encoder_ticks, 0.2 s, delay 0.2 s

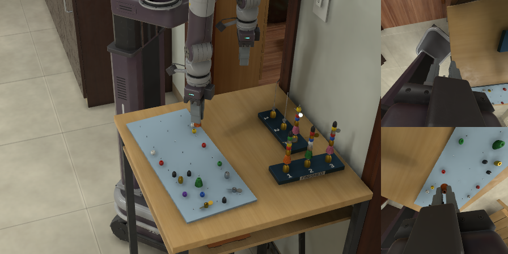R joints 38 35 42 109 4 -6 -47, 269 -353 912, 0 -1 -100, 10 -99 1, 12. L joints -40 22 64 94 5 1 64, 256 23 907, -1 1 -100, 48 -88 -1, 26. Torso joints 853. Camera 889 -1619 1937, -36 71 -60, 89 46 1
2477,2450,2521,3286,2088,1977,1511,12,1593,2296,2775,3114,2101,2061,2774,26,853

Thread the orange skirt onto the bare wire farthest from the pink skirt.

2238,2364,2522,3295,2092,2054,1683,9,1592,2296,2775,3114,2101,2061,2775,26,853
